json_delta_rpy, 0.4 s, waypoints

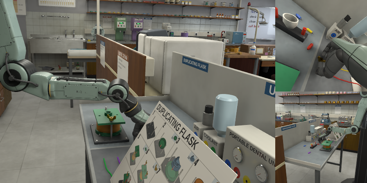R 274 -499 2, 0 0 -100, 45 -89 0, 13, tips 22 34 129, 23 79 130, 8 52 90, -14 48 80. Base. Camera -638 -717 465, 93 28 -25, 29 -96 3

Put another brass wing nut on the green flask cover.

{"arm": {"position": {"x": -0.1, "y": 0.0, "z": -3.1}, "rotation": {"roll": -0.1, "pitch": -0.1, "yaw": 0.0}, "grip": 0.07, "thumb": {"thumb_x": -0.1, "thumb_y": 4.1, "thumb_z": -0.3}, "index": {"index_x": 0.1, "index_y": -4.9, "index_z": -0.1}, "middle": {"middle_x": 0.0, "middle_y": -0.4, "middle_z": -0.2}, "ring": {"ring_x": -0.2, "ring_y": 0.0, "ring_z": -0.2}}, "base": {"forward": 0.2, "left": 0.0, "turn_left": 0.0}}
